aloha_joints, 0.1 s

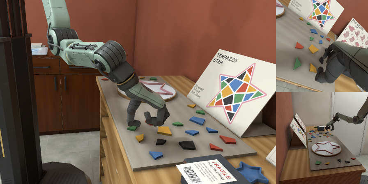R joints 47 24 73 33 -79 -61, 566 -355 65, 1 0 -100, 97 22 1, 23, tips 22 27 129, 23 86 130, 7 52 90, -13 48 79. Torso joints 784. Base. Camera 564 -989 409, -5 94 -34, 99 8 7
[0.828, 0.427, 1.282, 0.568, -1.382, -1.070, 0.20, 0.022, 0.027, 0.129, 0.023, 0.086, 0.130, 0.007, 0.052, 0.090, -0.013, 0.048, 0.079, 0.784, 0.000, 0.000, 0.000]

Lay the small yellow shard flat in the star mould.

[0.870, 0.425, 1.234, 0.583, -1.374, -1.140, 0.20, 0.022, 0.027, 0.129, 0.023, 0.086, 0.131, 0.007, 0.052, 0.090, -0.014, 0.048, 0.079, 0.784, 0.000, 0.000, 0.000]
